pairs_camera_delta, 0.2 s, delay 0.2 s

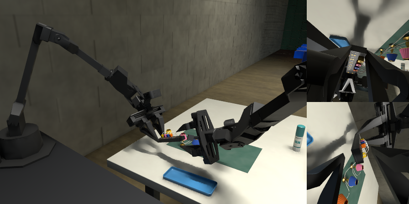R 90 114 759, -61 16 78, -26 -97 0, 46. L 22 120 834, 52 79 -33, 75 -24 62, 24. Camera 459, 0 -94 -33

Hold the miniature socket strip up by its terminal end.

R: position x=-3 y=+1 z=+3 rotation rx=+0.1 ry=+0.0 rz=-0.1 | L: grip=-10
